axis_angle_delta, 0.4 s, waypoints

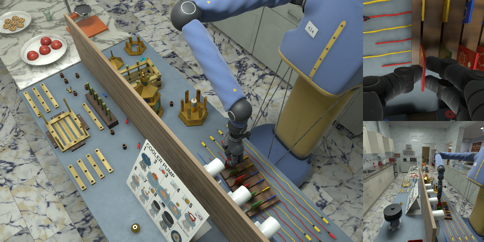R 649 113 939, 0 5 -100, 9 99 5, 0, tips 0 -11 176, 15 10 178, -15 10 178. Base. Camera 1185 537 2202, -30 -47 -83, -85 53 0

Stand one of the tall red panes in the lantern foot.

position: 0.1 -0.4 1.8; thumb: 0.0 1.0 -0.4; index: 0.0 -0.8 -0.3; middle: 0.0 -0.8 -0.3
base: 0.0 0.0 0.0
